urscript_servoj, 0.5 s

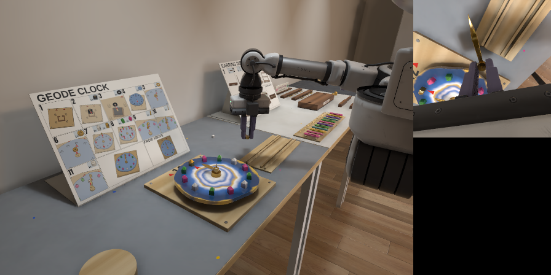R joints 76 98 -79 117 -78 96 -104, 648 -124 112, 0 -2 -100, -56 -83 1, 14. Torso joints 601. Base. Camera 127 479 426, 71 -59 -38, -64 -77 1
servoj([1.3231, 1.7169, -1.3768, 2.0377, -1.3653, 1.6835, -1.8127])
rq_move(223)
set_torso([0.601])
set_base([0.000, 0.000, 0.0000])

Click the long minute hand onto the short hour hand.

servoj([1.1147, 1.6997, -1.3393, 2.1939, -1.3364, 1.6895, -2.1439])
rq_move(255)
